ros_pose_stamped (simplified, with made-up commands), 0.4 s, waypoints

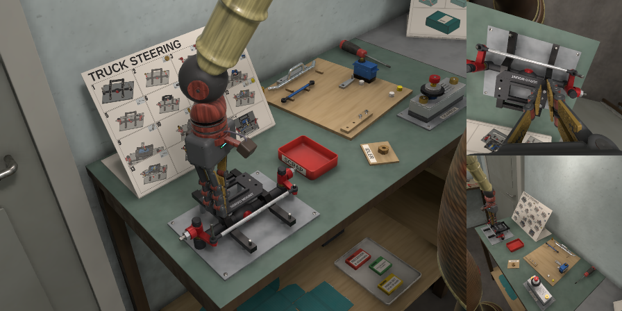R 435 440 958, -1 0 -100, -38 92 0, 13. Base. Camera -200 773 1621, 68 -40 -61, -55 -83 -7
pose: {position: {x: 0.4353, y: 0.4401, z: 0.9576}, orientation: {x: 0.195, y: -0.981, z: 0.000, w: 0.004}}
gripper: {position: 0.0132}
base: {forward: 0.0000, left: 0.0000, turn_left: 0.000}

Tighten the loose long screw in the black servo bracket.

pose: {position: {x: 0.4356, y: 0.4406, z: 0.9577}, orientation: {x: 0.185, y: -0.983, z: 0.000, w: 0.003}}
gripper: {position: 0.0082}
base: {forward: 0.0001, left: 0.0000, turn_left: 0.000}
